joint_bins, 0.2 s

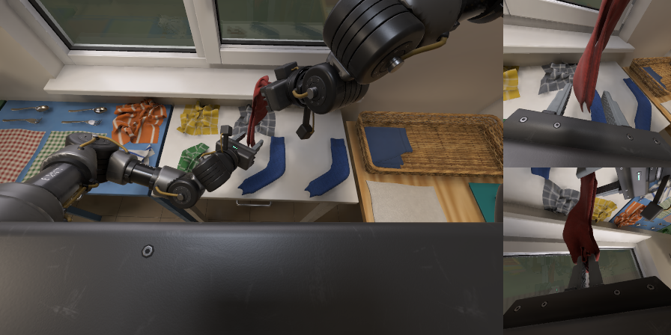R joints 105 19 -99 137 -70 -43 172, 493 -39 1177, 64 42 -65, -55 84 0, 7. L joints 51 23 -114 118 57 -59 -144, 480 2 984, 77 -47 -44, -51 -86 3, 55. Torso joints 864. Base. Head 0 64. Camera 112 0 1538, 43 0 -90, 0 -100 0

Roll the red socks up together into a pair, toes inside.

128 128 128 128 128 128 127 12 128 128 128 128 127 128 129 129 128 128 128 128 128 128
